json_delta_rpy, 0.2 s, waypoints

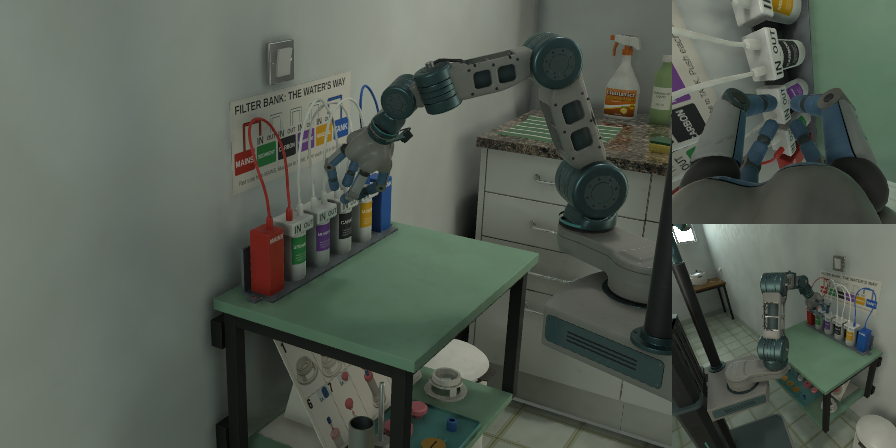R 613 260 188, 56 4 -83, -64 66 -40, 32, tips 0 -26 158, 25 0 157, 0 25 158, -26 0 157. Camera -655 1367 719, 72 -61 -34, -65 -76 1

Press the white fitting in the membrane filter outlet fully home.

{"arm": {"position": {"x": 7.5, "y": 8.0, "z": -3.1}, "rotation": {"roll": 0.1, "pitch": -0.2, "yaw": 0.0}, "index": {"index_x": 0.4, "index_y": 0.0, "index_z": 0.8}, "middle": {"middle_x": 0.0, "middle_y": 1.3, "middle_z": 0.0}, "ring": {"ring_x": 0.1, "ring_y": 0.0, "ring_z": -0.1}}}
